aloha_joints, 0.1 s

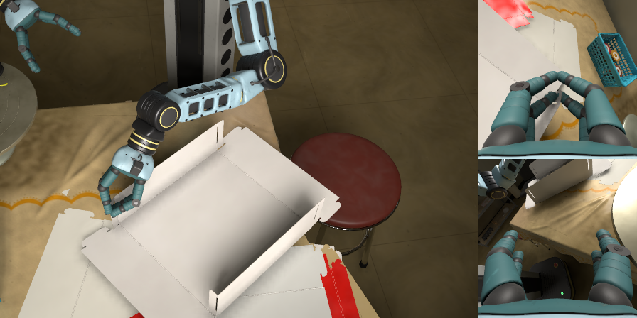R joints 18 34 -22 117 88 -78 68, 407 -42 900, -1 85 -52, 89 -23 -39, 112, tips 19 -66 131, 19 66 131, -19 66 131, -19 -66 131. L joints 21 37 -14 97 -154 61 -37, 631 340 844, 75 3 -66, 39 -83 41, 0, tips 19 6 130, 19 -6 130, -19 -8 130, -19 7 130. Torso joints 628. Camera 1029 861 1849, -52 -31 -80, -57 82 6
[0.361, 0.651, -0.236, 1.699, -2.684, 1.070, -0.653, 0.00, 0.019, 0.006, 0.130, 0.019, -0.006, 0.130, -0.019, -0.008, 0.130, -0.019, 0.007, 0.130, 0.312, 0.589, -0.376, 2.038, 1.535, -1.358, 1.193, 1.00, 0.019, -0.066, 0.131, 0.019, 0.066, 0.131, -0.019, 0.066, 0.131, -0.019, -0.066, 0.131, 0.628]

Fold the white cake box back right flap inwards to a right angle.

[0.479, 0.615, -0.247, 1.605, -2.627, 1.250, -0.607, 0.00, 0.019, 0.005, 0.130, 0.019, -0.004, 0.129, -0.019, -0.004, 0.130, -0.019, 0.004, 0.129, 0.312, 0.589, -0.377, 2.038, 1.536, -1.358, 1.193, 1.00, 0.019, -0.066, 0.131, 0.019, 0.066, 0.131, -0.019, 0.066, 0.131, -0.019, -0.066, 0.131, 0.628]
